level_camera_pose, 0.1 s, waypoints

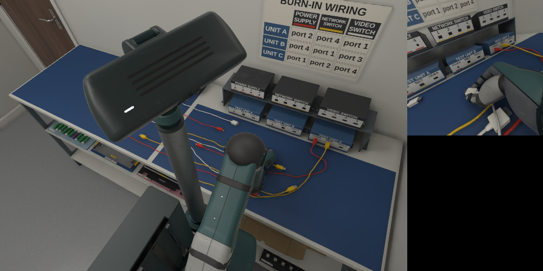R 158 948 643, -22 51 83, 97 0 25, 5, tips 16 33 124, 15 64 125, 7 44 68. Base. Camera 1819, -8 78 62, 100 10 0
R539737411478551583597500525005t500500500i500500500m500500500 B500500500

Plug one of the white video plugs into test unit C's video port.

R542725411478551583597500525000t501512496i502487496m500500497
